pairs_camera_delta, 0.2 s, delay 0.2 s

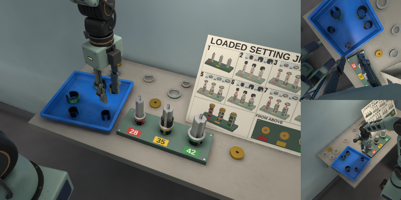R -129 -26 764, -1 72 70, 60 -55 58, 44. Base. Camera 653, 2 -72 -70

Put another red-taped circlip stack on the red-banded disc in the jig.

position x=-25 y=+38 z=+48 rotation rx=+0.5 ry=-3.8 rz=-3.5 | base forward=+0 left=+0 turn_left=+0.0
